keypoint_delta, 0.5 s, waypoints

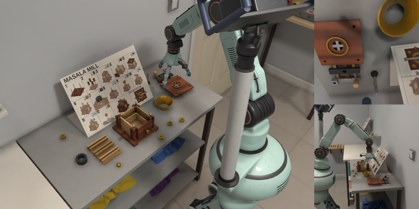R 87 899 1173, -2 100 2, -99 -2 -11, 142, tips 0 -92 140, 80 46 140, -80 46 140. Base. Camera 1049, 1 68 73, 100 -2 0

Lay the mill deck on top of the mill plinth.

R529535574482499398524502598i500500500m500500500
